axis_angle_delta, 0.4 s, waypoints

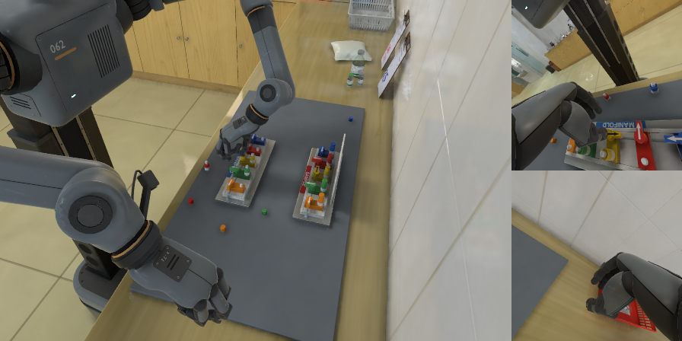R 611 -352 251, 1 1 -100, 100 3 1, 28, tips 17 24 123, 25 68 125, 6 69 124, -13 40 67. L 417 145 83, 0 0 -100, 80 61 0, 27, tips 17 -25 123, 26 -69 125, 6 -68 124, -13 -40 67. Base. Camera 786 -545 755, -29 66 -69, 92 40 0

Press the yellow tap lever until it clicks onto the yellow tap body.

right position: 0.0 0.0 0.0; rotation: 0.42 0.25 0.87 0.7; gripper: 2.8; thumb: 0.0 0.0 0.0; index: 0.0 0.0 0.0; middle: 0.0 0.0 0.0; ring: 0.0 0.0 0.0
left position: 0.2 -0.1 -1.1; rotation: -0.02 -0.01 -1.00 0.8; gripper: 2.7; thumb: 0.0 0.0 0.0; index: 0.0 -0.1 0.0; middle: 0.0 0.1 0.0; ring: 0.0 0.0 -0.1
base: 0.0 0.0 0.0
